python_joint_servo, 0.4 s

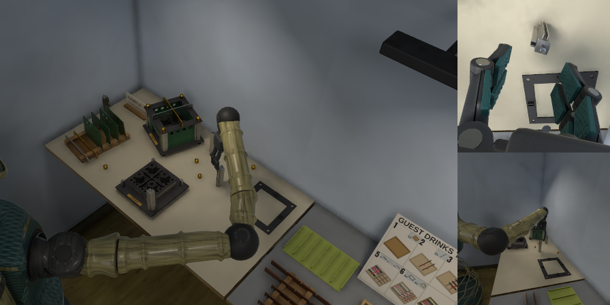R joints 116 88 75 97 -87 -101 -18, 595 -704 958, -1 1 -100, 45 -89 -1, 60. Torso joints 535. Base. Camera -675 -596 2332, 69 -7 -72, -2 -100 8
arm.servo_j([2.022, 1.529, 1.315, 1.687, -1.524, -1.766, -0.308])
arm.gripper.move(0.060)
torso.move(0.535)
base.move(0.000, 0.000, 0.000)

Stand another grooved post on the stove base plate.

arm.servo_j([2.022, 1.526, 1.312, 1.695, -1.542, -1.759, -0.297])
base.move(0.000, 0.000, 0.001)
